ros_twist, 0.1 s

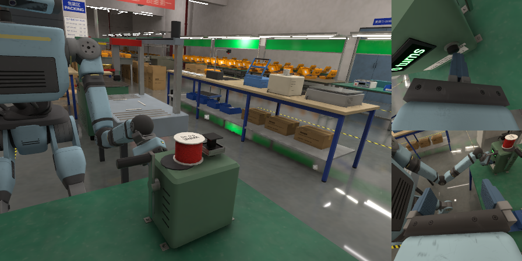R 425 -115 441, 6 96 -27, 100 -6 0, 94. L 736 347 107, 74 0 -67, -48 -71 -52, 0. Camera 1312 87 473, -78 53 -33, 54 84 6

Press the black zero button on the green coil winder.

right_twist: {linear: {x: 0.000, y: 0.000, z: 0.000}, angular: {x: 0.00, y: 0.00, z: 0.00}}
right_gripper: {position: 0.094}
left_twist: {linear: {x: 0.018, y: 0.000, z: -0.004}, angular: {x: 0.00, y: 0.00, z: 0.00}}
left_gripper: {position: 0.000}
